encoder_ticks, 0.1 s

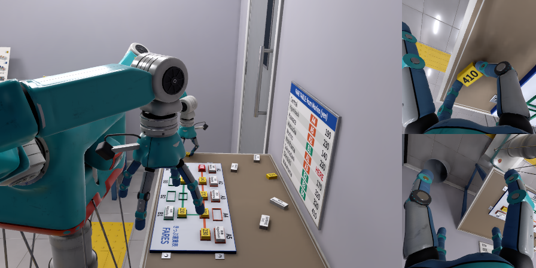R joints 123 92 -94 119 -59 95 153, 368 -331 1118, 0 0 -100, 22 98 0, 126, tips 0 -73 123, 72 0 123, 0 72 123, -72 0 123. L joints 64 112 -95 122 -89 53 8, 297 521 836, 0 1 -100, 97 -25 0, 33, tips 0 23 123, 95 0 110, 0 -24 124, -96 0 108. Torso joints 407. Base. Camera 480 -838 1435, -8 93 -35, 99 10 3
3450,3090,983,3402,1380,3128,3794,126,0,-73,123,72,0,123,0,72,123,-72,0,123,2781,3319,969,3432,1032,2649,2139,33,0,23,123,95,0,110,0,-24,124,-96,0,108,407,0,0,2048

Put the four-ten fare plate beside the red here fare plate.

3450,3090,983,3402,1379,3129,3794,126,0,-73,123,72,0,123,0,72,123,-72,0,123,2782,3319,969,3432,1031,2650,2140,19,0,23,123,94,0,111,0,-20,122,-92,0,112,407,0,0,2048
